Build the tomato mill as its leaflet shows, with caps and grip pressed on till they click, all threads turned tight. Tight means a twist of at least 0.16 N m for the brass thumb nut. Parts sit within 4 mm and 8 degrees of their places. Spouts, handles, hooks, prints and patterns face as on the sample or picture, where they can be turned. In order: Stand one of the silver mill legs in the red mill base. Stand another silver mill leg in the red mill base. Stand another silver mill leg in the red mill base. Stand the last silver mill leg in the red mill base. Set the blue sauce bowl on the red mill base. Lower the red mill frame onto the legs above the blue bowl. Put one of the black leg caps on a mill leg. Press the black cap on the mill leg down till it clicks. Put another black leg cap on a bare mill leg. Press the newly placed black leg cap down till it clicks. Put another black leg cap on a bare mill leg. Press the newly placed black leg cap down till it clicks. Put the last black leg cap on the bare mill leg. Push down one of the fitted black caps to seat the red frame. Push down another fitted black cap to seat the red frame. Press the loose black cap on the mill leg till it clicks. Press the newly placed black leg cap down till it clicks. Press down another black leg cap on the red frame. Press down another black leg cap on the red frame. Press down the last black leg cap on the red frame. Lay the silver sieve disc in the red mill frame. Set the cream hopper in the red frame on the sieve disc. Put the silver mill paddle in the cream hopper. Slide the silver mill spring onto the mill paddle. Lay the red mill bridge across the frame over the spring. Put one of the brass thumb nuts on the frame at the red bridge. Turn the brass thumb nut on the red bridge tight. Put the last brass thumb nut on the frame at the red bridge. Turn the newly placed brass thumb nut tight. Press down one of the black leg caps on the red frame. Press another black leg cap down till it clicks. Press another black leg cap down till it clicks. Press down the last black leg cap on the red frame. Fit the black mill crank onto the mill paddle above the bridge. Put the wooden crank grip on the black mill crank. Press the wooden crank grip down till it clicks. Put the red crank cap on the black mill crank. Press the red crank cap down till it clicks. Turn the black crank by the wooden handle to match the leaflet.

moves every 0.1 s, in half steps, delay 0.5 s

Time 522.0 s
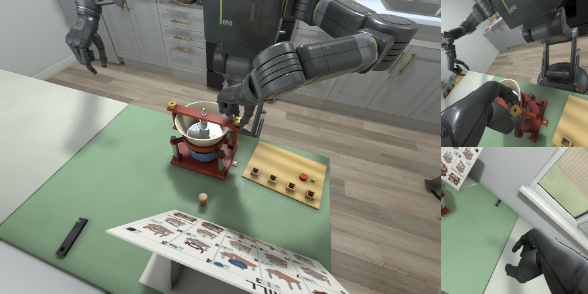C550 R402583402500600500467500406016t515525624i515569625m507544574r490540566l479539560e388543501 L513590350500600501545501411017t515470624i524438625m506438625r490458556l478459551e587543365

L503496499497512498500
hold
hold
hold
Lt499485495i498507498r500499500
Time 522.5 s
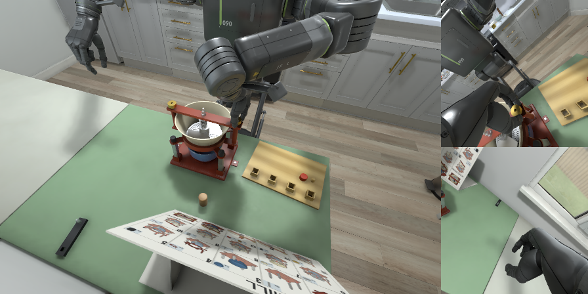C550 R402584402500600500467500406016t515525624i515569625m507544574r490540566l479539560e388543501 L513590351499600501457501410017t515470624i524438625m506438625r490458556l478459551e565534365

L502498501500498500500t499493498i499503499m500504499
L502498501500494500500t500501500i501500500m500500501r500501500
L502498501500488500500i500499500m500499500r500501500
L503498502499476502500t500501500i500499500m500498500
L504498500499444502500t500502500i499498500m500498499e535500496
L504498500500408500500t500503500i500497500m500497500
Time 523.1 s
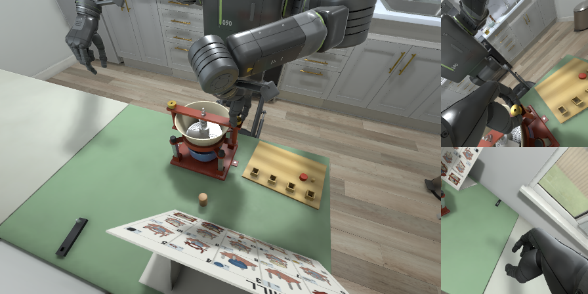C550 R402583402500600500467500406016t515525624i515569625m507544574r490540566l479539560e388543501 L513590350500600500452500412017t515470624i524438625m506437625r490458556l478458551e564533365

L504498500500386500500t501507500i500493500m500494500r500502502l501502502e587498499
L504498500500380500500t501505500i500494500r500501506l501502505
L504498500499380502500i499496500r500501505l501502505e608488511
L502498501499380502500r500500504l500501503
L501498503499378502500r500500502l500500502e609476528
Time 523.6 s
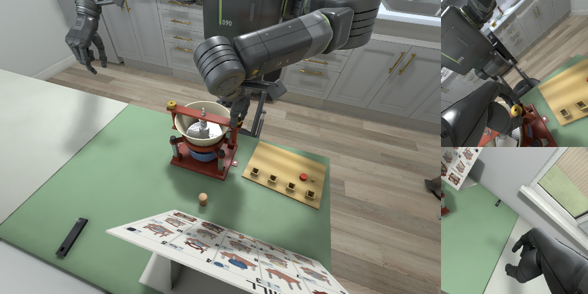C550 R402584402500600500467500406016t515525624i515569625m507544574r490540566l479539560e388543501 L513590351500600500469500405022t514472624i525436625m506435625r490458556l478459551e567533365

L503498502499380502500r500500502l500500502
L503498502501388503500m501499500r500500502e578452537
L503496502501394503500r500500502l500500502
L501496503499408502500r500500502
L501498503499422502500r500500502l500500502e503420530
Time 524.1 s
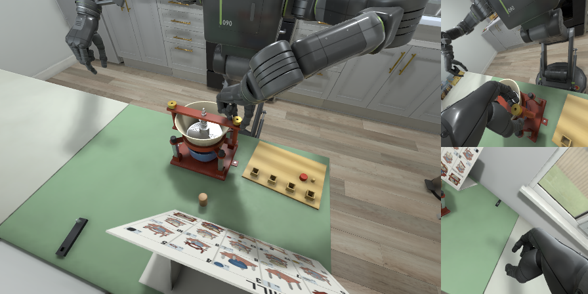C550 R402583402500600500467500405016t515525624i515569625m507544574r490540566l479539560e388543501 L513590350501600500560499420033t515478624i524429625m506429625r490460561l479461556e590531366

L499498502499434502500
L500498500500436500500
L500498500500440500500e433394534
L502498501502448501500e445426525
L503498502502452501500e475472511
